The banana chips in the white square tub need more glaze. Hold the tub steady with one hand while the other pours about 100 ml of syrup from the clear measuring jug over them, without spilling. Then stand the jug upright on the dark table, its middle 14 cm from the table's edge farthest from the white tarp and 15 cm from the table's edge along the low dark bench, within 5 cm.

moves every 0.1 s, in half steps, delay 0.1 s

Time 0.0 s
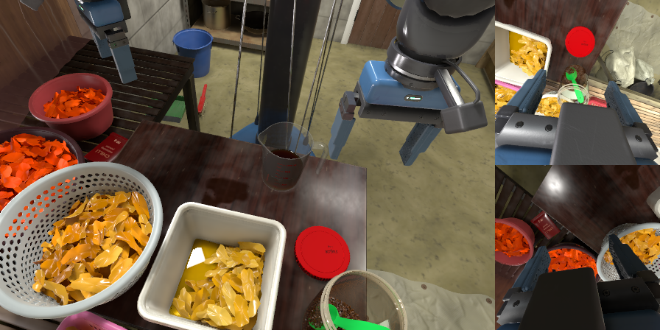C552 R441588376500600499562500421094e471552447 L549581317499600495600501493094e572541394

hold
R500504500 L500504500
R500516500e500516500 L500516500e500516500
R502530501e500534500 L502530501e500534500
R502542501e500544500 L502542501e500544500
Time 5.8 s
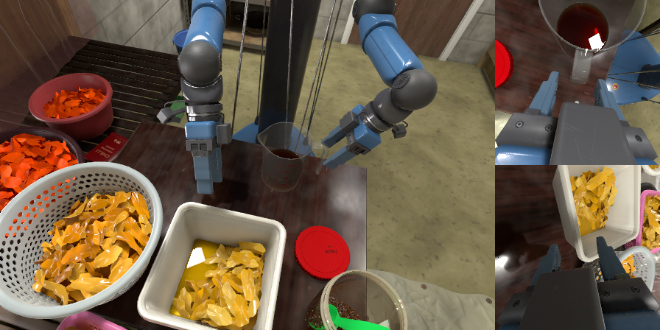C552 R488624330508580441481443420058e481580445 L554638364452588504508500600058e585583442

L473522503
L480518503500500500500
L484510501
L490506500
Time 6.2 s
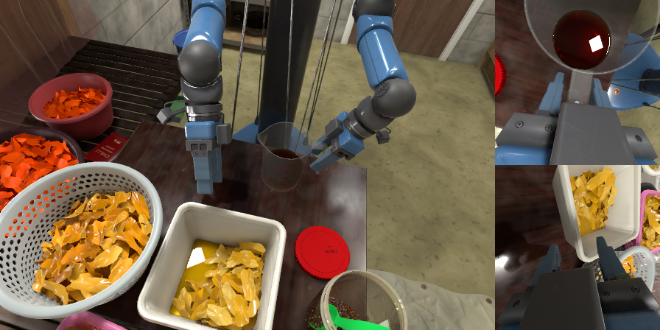C552 R488624330508580441481443420058e481580445 L549642365452588504508500600042e585583442

hold
L500500500
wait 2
L500500500500500500460
L500500500500500500460
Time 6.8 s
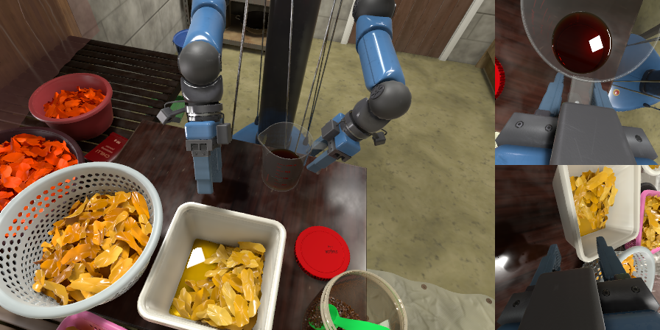C552 R488624330508580441481443420058e481580445 L547643365452588504508500600042e585583441

L500500500500500500460
L502500501500500500461
hold
hold
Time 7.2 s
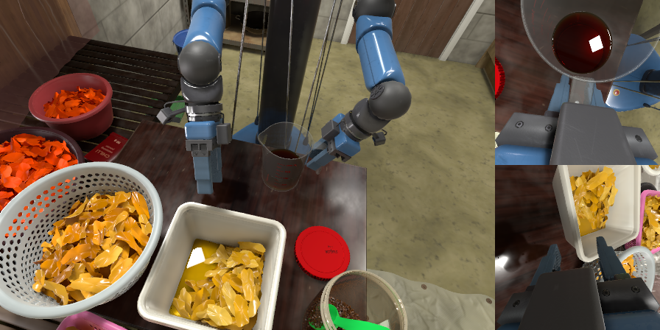C552 R488624330508580441481443420058e481580445 L547643365452588504508500600026e585583441

L500496500
R500498500 L500492500
L499482502
L496470502
L492460501
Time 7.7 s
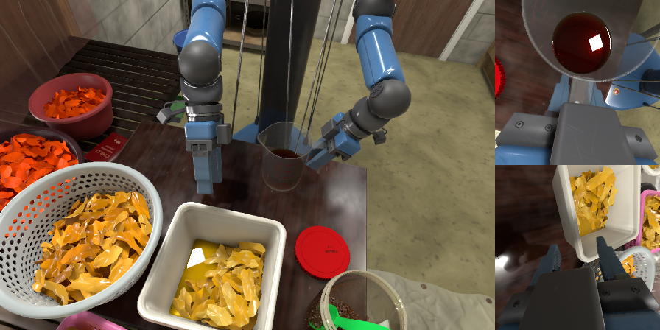C552 R488624330508580441481443420058e481580445 L547642365453588504508500600027e585583442

L484450501
L483450500
L487462501
L493476500
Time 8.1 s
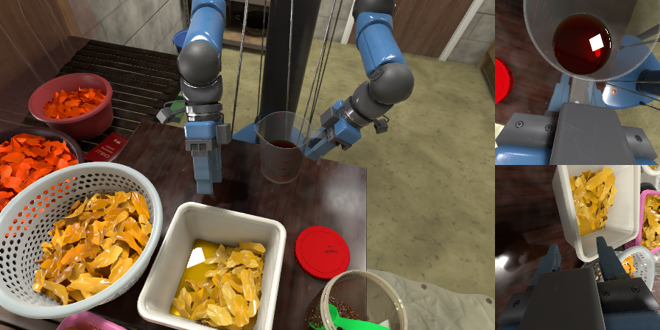C552 R488624330508580441481443420058e481580445 L545633365453588504508500600026e585583442

hold
hold
hold
R502508497500500500497 L499490494
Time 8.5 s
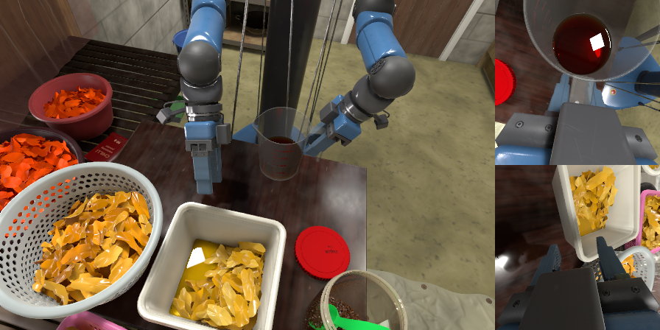C552 R488624330508580441481443420058e481580445 L544631365453588504508500600026e585583442

R503516490 L497482483501500506500
R503528480499498502500 L496470468
R504538471 L494460454500500500500
R504540471500500500497 L492450440500498497500
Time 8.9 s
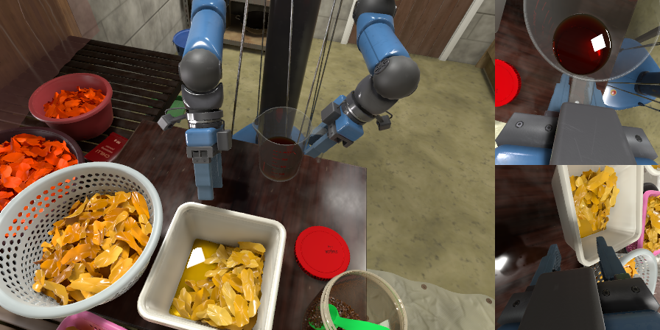C552 R489628328508580441482443420057e482579443 L543628361453588504508500600026e584583437

R503534475500500500497 L493444431498498496500
R504528481 L494438426498500493500
R503522485500500500497 L494434426498500489500
R500514490 L494434426498498486500
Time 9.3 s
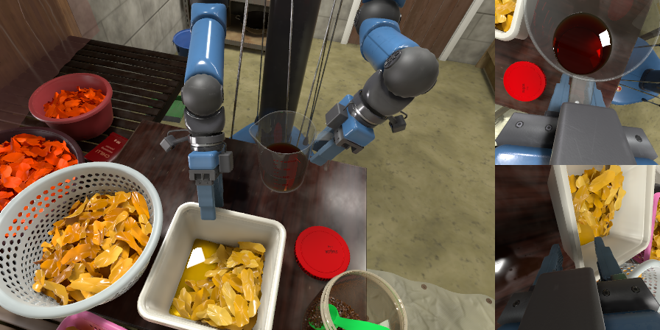C552 R490636322508580441482443420052e482577436 L542617346459591503508500600026e581581421

R499508494500500500497 L496438428497498483500
L496444428498498479500
R500498500500500500497 L495450429496498475500
L492456432496498472500
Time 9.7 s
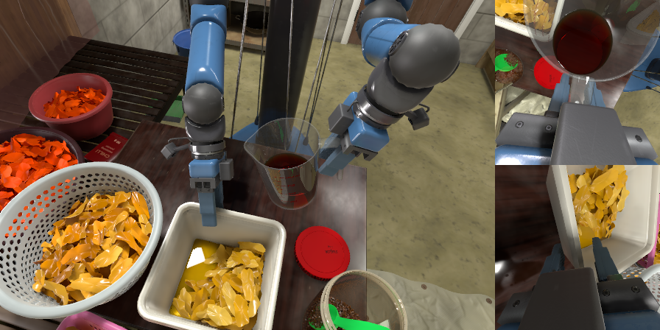C552 R490639320508580441482443420046e482576433 L542605330474597502507500600026e575573402

R502498501500500500497 L492464437497498470500
L490470446497498473500
R499498502500500500497 L489476455499498474500
R499498502 L488480462498498476500
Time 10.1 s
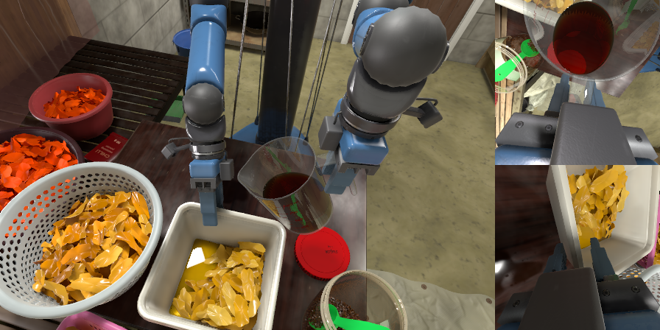C552 R490639320508580441482443420040e482576433 L540598316499600500505500600026e566563388

R500498503498500499497 L489482467498498479500
R502498501 L489486475497498483500
R500498500500500500497 L491488481498500486500
L494490488499500492500
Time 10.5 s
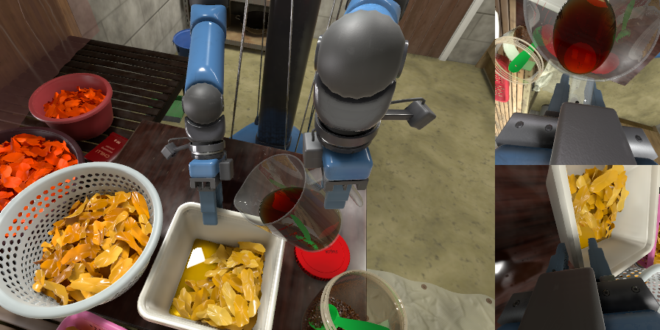C552 R490639320508580441482443420034e482576434 L538595308518598499503500600026e559553380

R500498503500500500497 L496490492499500494500
hold
R500498503500500500497
hold
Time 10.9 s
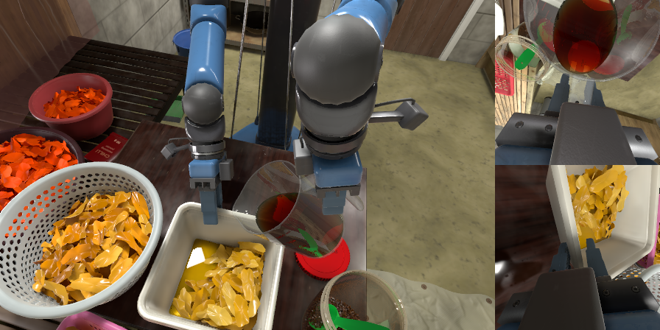C552 R490638320508580441482443420028e482576433 L537594305524597499504501600026e556550378

R500498500499500502497 L499494502500500500500
hold
R500498503500500500497
R500498503
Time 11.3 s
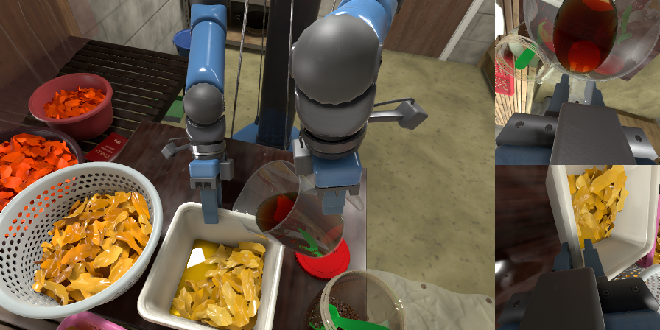C552 R490638320508580441482443420022e482576433 L537594305524597499504501600026e556550378

R499498502500500500497
hold
R500498503500500500497 L500494503
hold
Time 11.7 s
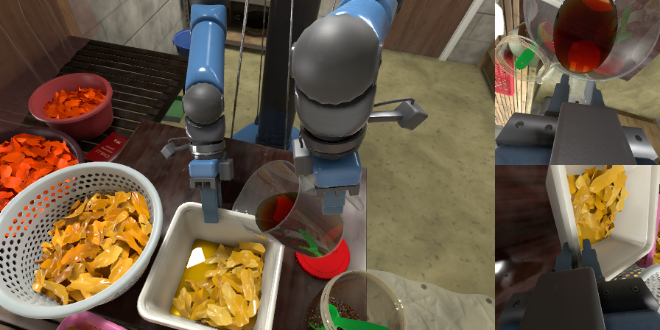C552 R490638320508580441482443420018e482576433 L537594305524597499504501600026e556550378

L500494503500500500500
hold
hold
L496492502500500497500
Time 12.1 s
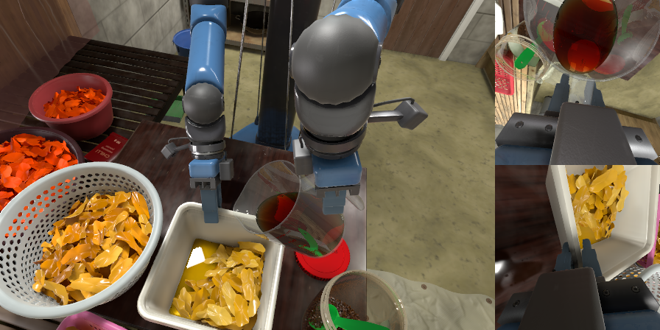C552 R490638320508580441482443420018e482576433 L537594306525597499504500600026e556550378

L493492502499500492500
L490496503499500487500
L490502503499500484500
L489504502499500484500
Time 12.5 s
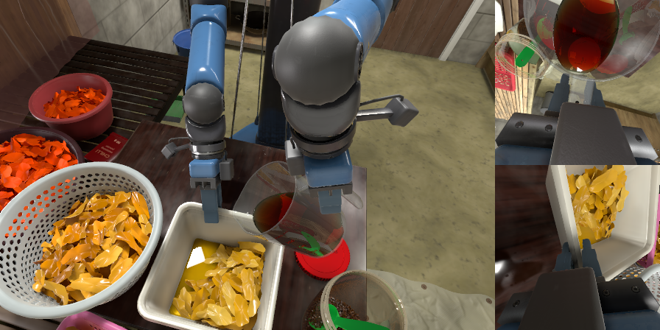C552 R490638320508580441482443420018e482576433 L536594306531595499504500600026e553548378

L489506502499500484500
L492502501499500487500
L493496502500500493500
L496492502499500494500
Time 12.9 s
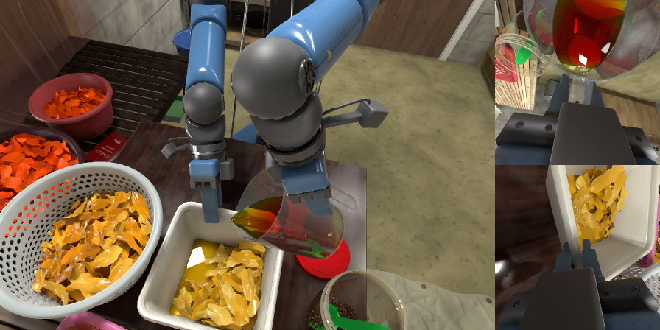C552 R490638320508580441482443420018e482576434 L534596306544590498504500600026e548543377

L496492502499500494500
L493494502499500494500
L493494502499500494500
L494492501499500494500
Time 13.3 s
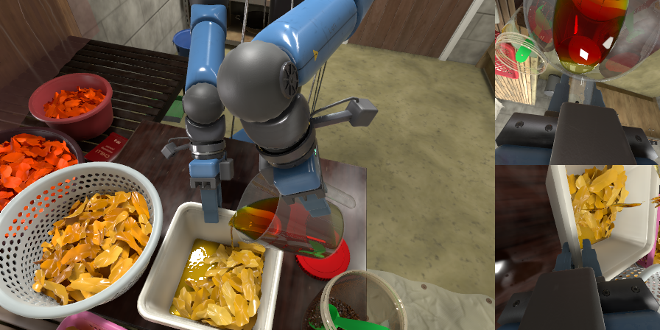C552 R490638320508580441482443420018e482576433 L533596306547588498504500600026e546541376

L494492501499500494500
L493494502499500494500
L495494504499500494500
L496494502
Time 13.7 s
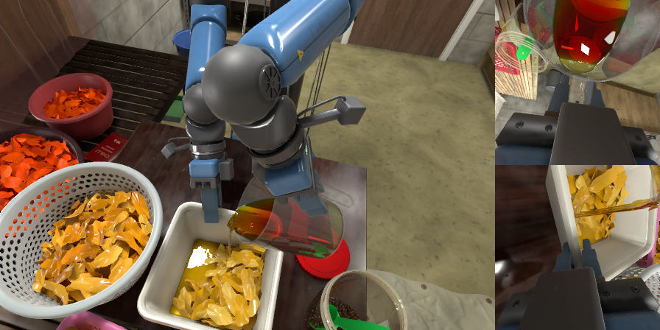C552 R490638320508580441482443420018e482576433 L532596306552586497504501600026e544538375

hold
hold
hold
L500494503501500498500
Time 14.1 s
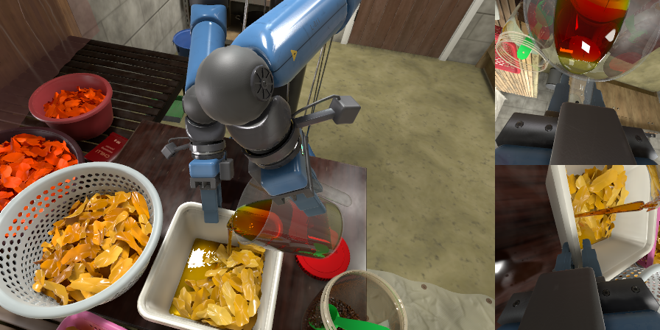C552 R490638320508580441482443420018e482576433 L531596306553585497504501600026e543537375

hold
hold
hold
L499496502
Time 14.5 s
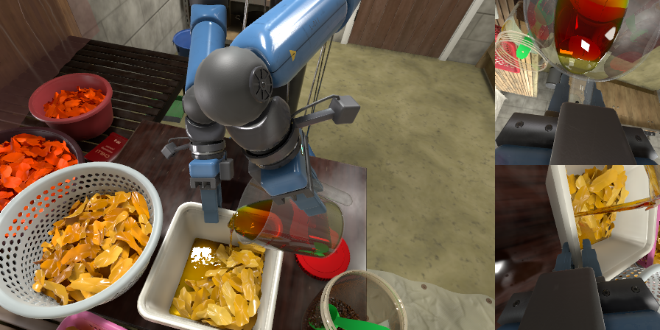C552 R490638320508580441482443420018e482576433 L532596306554584498504500600026e543536375

hold
hold
hold
hold
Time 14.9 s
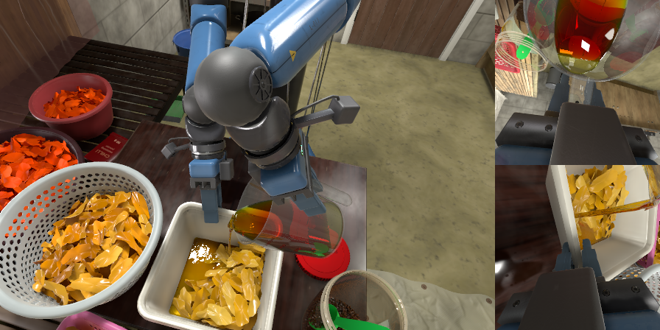C552 R490638320508580441482443420018e482576433 L532596306553584498504500600026e543536375

hold
hold
hold
hold
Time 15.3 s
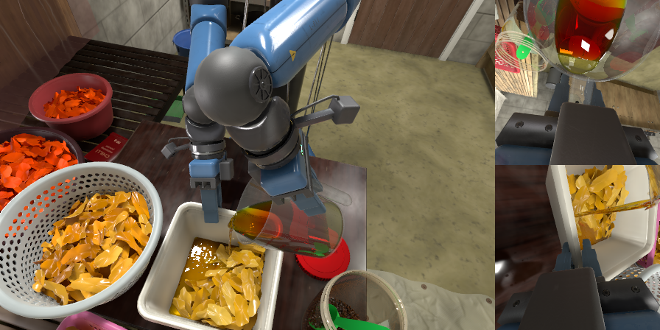C552 R490638320508580441482443420018e482576433 L532596306553584498504500600026e543536375

hold
hold
hold
hold
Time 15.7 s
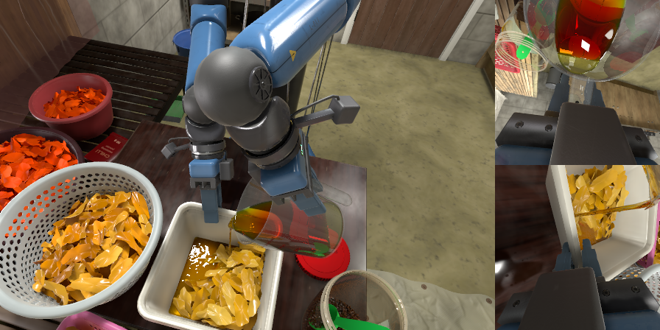C552 R490638320508580441482443420018e482576433 L532596306553584498504500600026e543536375

hold
hold
L500496500499500502500
L504496501500500507500
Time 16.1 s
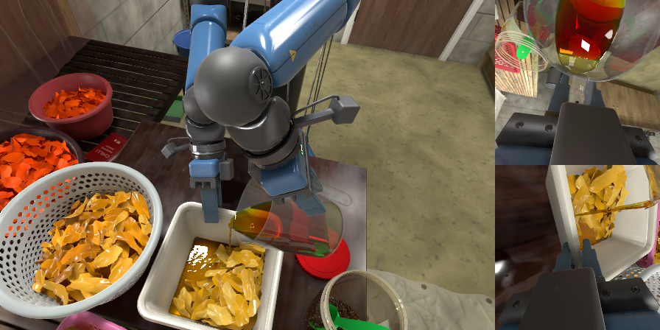C552 R490638320508580441482443420018e482576433 L532596306553584498504500600026e543536375

L512498501501500516500
L516498502501500523500
L519492501501500526500
L516486502501500526500
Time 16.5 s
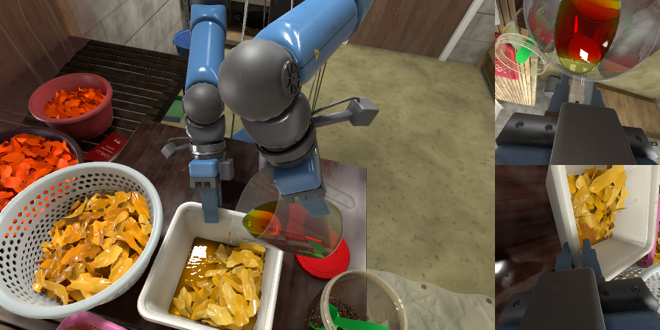C552 R490638320508580441482443420018e482576433 L533596306543590498504500600026e548543377

L514482501501500523500
L509488501500500517500
L504494501499500512500
L502496501501500506500
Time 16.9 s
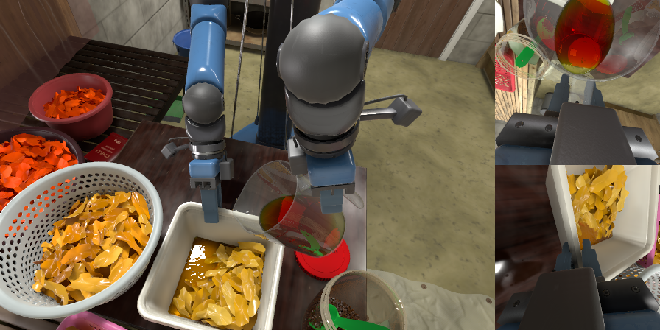C552 R490638320508580441482443420018e482576433 L537594306527596499504501600026e555549378

R500498500
hold
L499496502499500502500
hold
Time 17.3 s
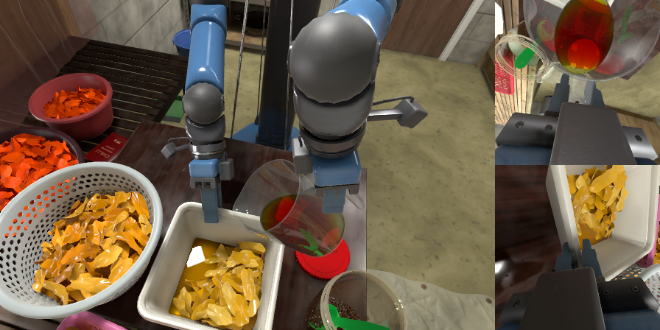C552 R490638320508580441482443420018e482576433 L537594306525597499504500600026e556550378

hold
hold
hold
hold
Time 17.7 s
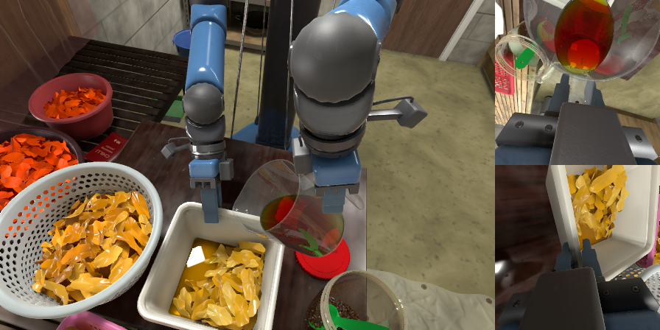C552 R490638320508580441482443420018e482576433 L537594306525597499504501600026e556550378

hold
R502498501500500500522 L500496503499500504500
L504498505501500508500
L506502509502500514500
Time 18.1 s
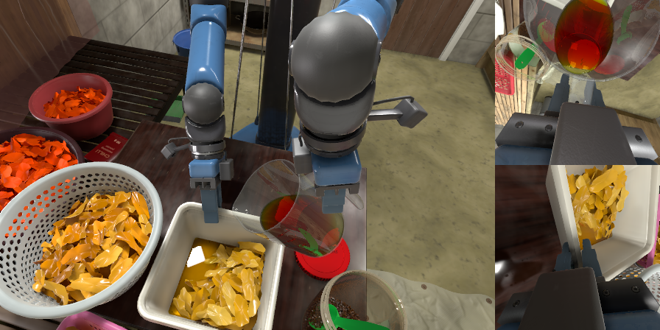C552 R490638320508580441482443420018e482576433 L537594306524597498504501600026e556550379

L508504513501500518500
R500498503 L510508517501500523500
R498494506500500500507 L507508520502500528500
R498484513 L505512524501500533500
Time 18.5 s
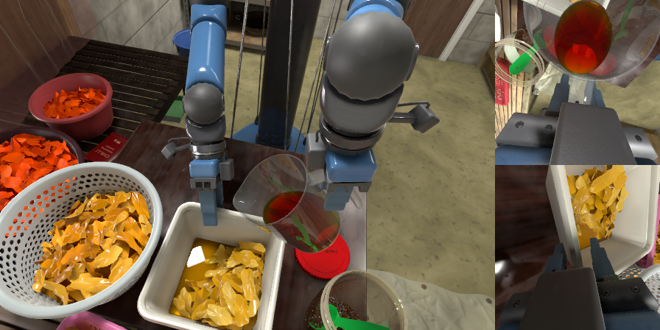C552 R490638320508580441482443420040e482576433 L538596308510599500504500600026e561555381

R496476519 L502514528501500533500
R487464528 L494518535501500533500
R475452531500500500505 L487520542502500534500
R455448531 L475522551502502534500
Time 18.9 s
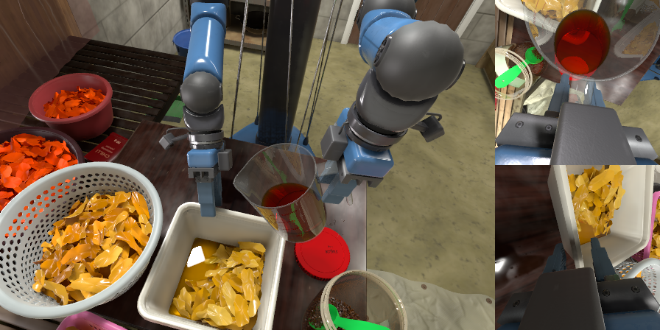C552 R489633324508580441482443420041e482578438 L538600314485599500504500600026e569564388

R436446530 L465522558502502534500
R423446528 L452522566502502531500
R416446528500500500505 L441522571501502526500
R411444527 L433524572501502518500
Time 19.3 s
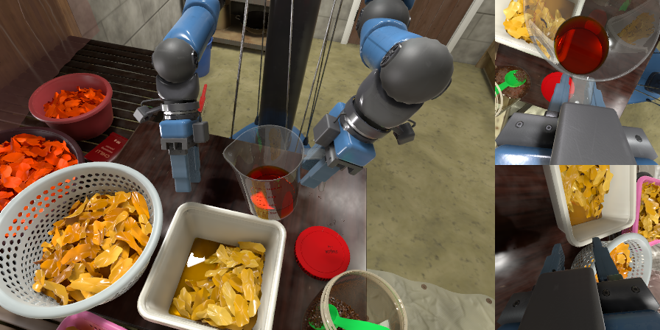C552 R475621330508580441482443420046e478580444 L531606327461592502505500600026e574572400

R411444527 L429526570502500514500
R411444527 L429530567502500511500
R414446526500500500505 L428536564501502508500
R421450524 L426538560
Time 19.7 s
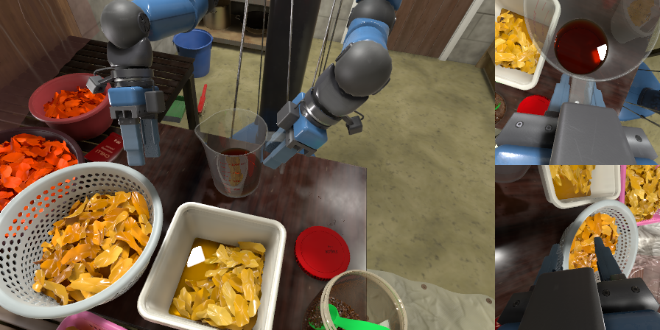C552 R456609336508580441482443420051e474580445 L515613342452588502505500600026e573577413

R429454520 L424536556501502506500
R449466515 L424536556
R469478509 L423534555
R486490505 L420534555
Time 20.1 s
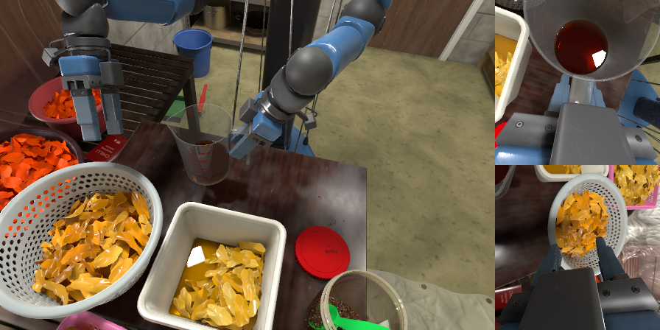C552 R440599341508580441482443420056e468578443 L496623356450587503506500600026e570579420

L418532554
L419530553
R502500501 L420528548
L428530541499502504500
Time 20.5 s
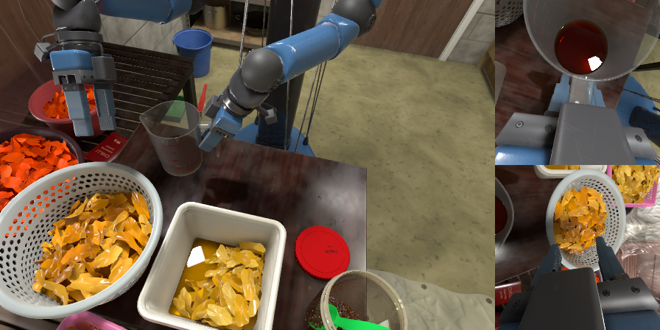C552 R439598341508580441482443420056e468578443 L478631368450587503506500600026e563578422

L442532535
L462532522
L479528512
L492520504
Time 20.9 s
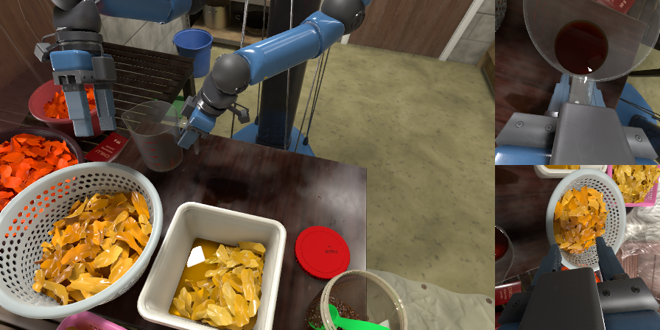C552 R438598341508580441482443420056e468578443 L467639374450586503507500600026e558576421

L498514499
L501508498
L500502500
hold
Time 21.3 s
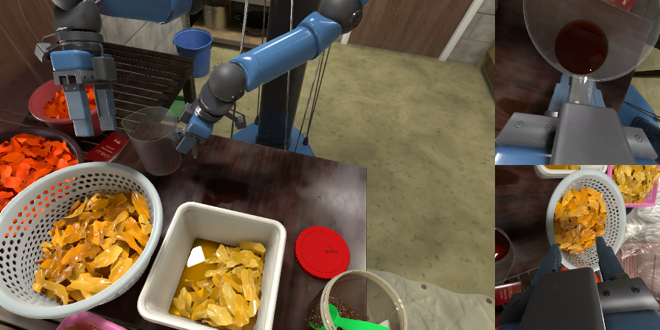C552 R439598341508580441482443420056e468578443 L466643374450586503507500600026e558576421

L500496500
hold
hold
L502496501502500504500
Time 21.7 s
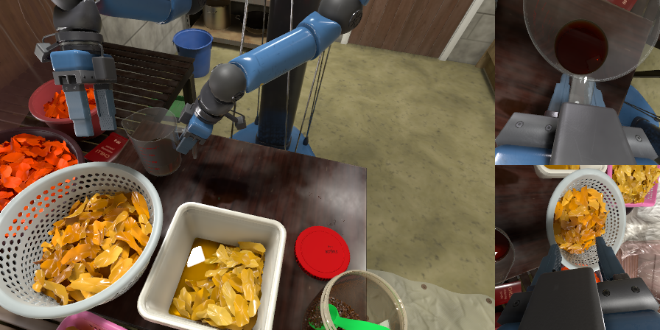C552 R438598341508580441482443420056e468578443 L466643374450586503507500600026e558576421

hold
R502498501
hold
hold
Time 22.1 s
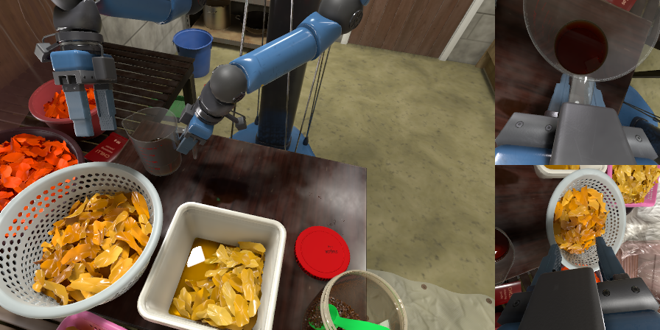C552 R439598341508580441482443420056e468578443 L466643374449586504507499600026e558576420

L499498502499500502525
hold
L500498500
hold
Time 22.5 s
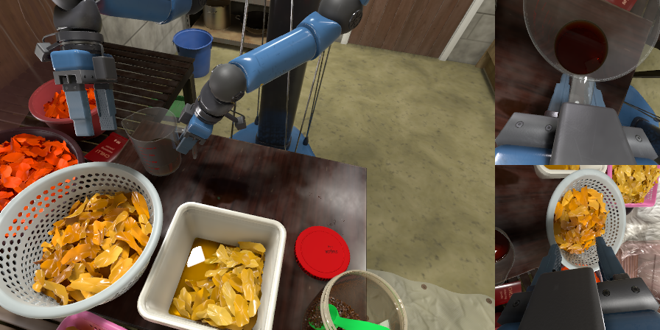C552 R439598341508580441482443420056e468578443 L466643374449586503507500600026e558576420

hold
hold
L502500501
L504496501
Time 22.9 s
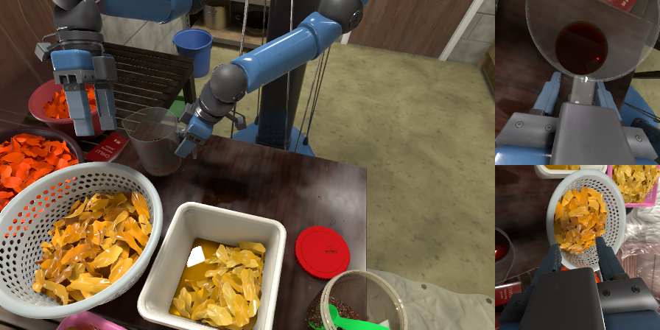C552 R439598341508580441482443420056e468578443 L466643374449586503507500600051e558576420

L510488500500500500506
L517476500
L523464499500500500509
L527450497
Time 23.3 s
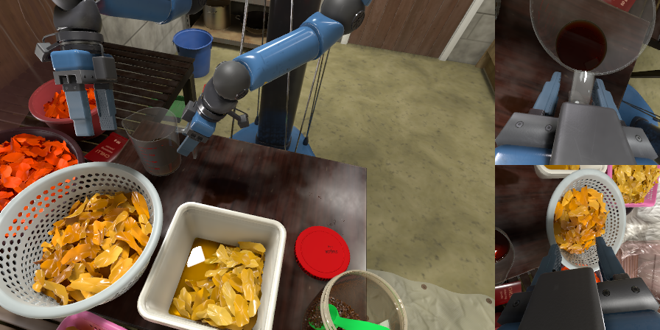C552 R439598341508580441482443420056e468578443 L468640374449586503507500600051e560577422

L530440497500500500511
L530432497
L530430500501500498503
L528430498
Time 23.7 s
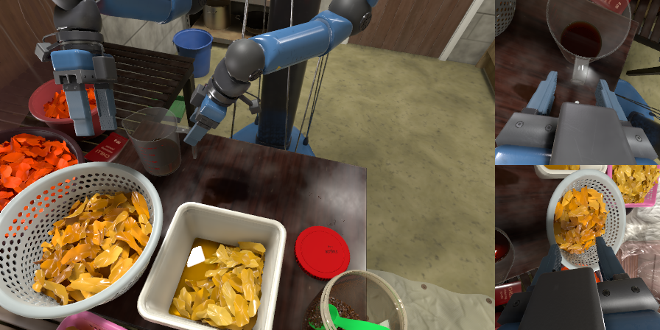C552 R439598341508580441482443420056e468578443 L474627374449586503507500600062e565579424

L528434498
L521450498
L513468499
L506486499
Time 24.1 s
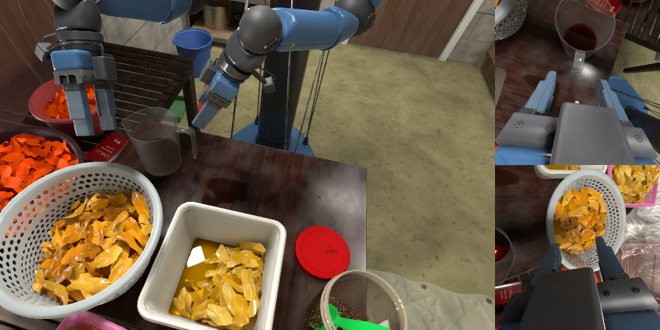C552 R439598341508580441482443420056e468578443 L480613373449586503506500600065e567580425

hold
hold
hold
hold
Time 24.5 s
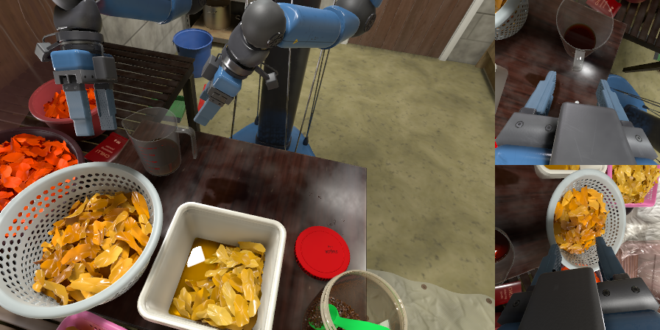C552 R439598341508580441482443420056e468578443 L481612373449586504507500600065e567580425

hold
hold
L498498499
hold
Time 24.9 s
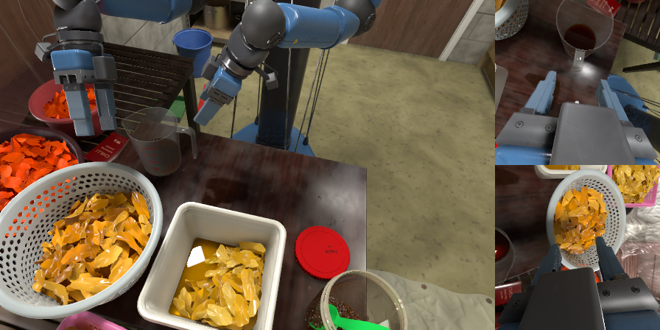C552 R439598341508580441482443420056e468578443 L481612373449586504507500600065e567580425

L500500500
hold
hold
hold
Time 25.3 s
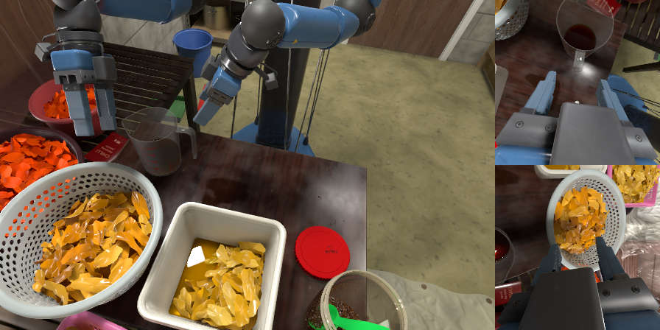C552 R439598341508580441482443420056e468578443 L481612373449586504507500600065e567580425

hold
hold
hold
hold
